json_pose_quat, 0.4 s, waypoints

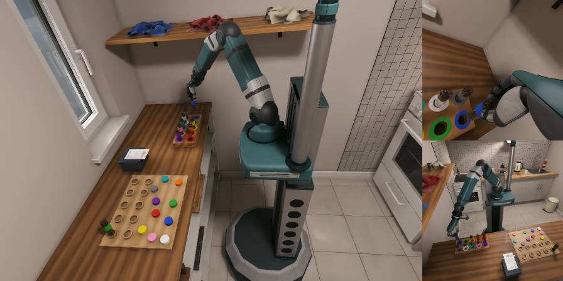R 467 -443 182, 0 0 -100, 66 -76 0, 20, tips 15 29 124, 20 64 125, 4 64 125. Base. Camera 118 817 870, 16 -76 -62, -99 -13 -10
{"arm": {"position": [0.467, -0.443, 0.182], "rotation": [0.002, -0.937, -0.350, -0.001], "gripper": 0.020, "thumb": [0.015, 0.029, 0.124], "index": [0.020, 0.064, 0.125], "middle": [0.004, 0.064, 0.125]}, "base": [0.000, 0.000, 0.000]}

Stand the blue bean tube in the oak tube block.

{"arm": {"position": [0.467, -0.443, 0.144], "rotation": [-0.001, -0.937, -0.349, 0.002], "gripper": 0.005, "thumb": [0.016, 0.045, 0.120], "index": [0.020, 0.053, 0.122], "middle": [0.004, 0.059, 0.123]}}
